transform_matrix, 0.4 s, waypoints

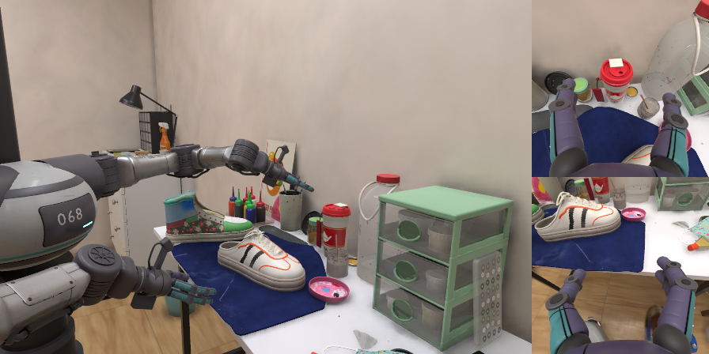R 334 23 101, 52 74 -42, 82 -57 -1, 72, tips 0 -42 96, 8 41 97, -8 41 97. L 459 381 210, 75 47 -47, 53 -85 0, 83, tips 0 50 96, 8 -49 97, -8 -49 97. Camera 581 -461 388, -25 95 -18, 97 25 0
right matrix: 0.246 0.818 0.519 0.334 0.342 -0.575 0.744 0.023 0.907 -0.006 -0.421 0.101; gripper: 0.072; thumb: 0.000 -0.042 0.096; index: 0.008 0.041 0.097; middle: -0.008 0.041 0.097
left matrix: 0.399 0.529 0.749 0.459 0.244 -0.849 0.469 0.381 0.884 -0.004 -0.467 0.210; gripper: 0.083; thumb: 0.000 0.050 0.096; index: 0.008 -0.049 0.097; middle: -0.008 -0.049 0.097

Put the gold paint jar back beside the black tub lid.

done
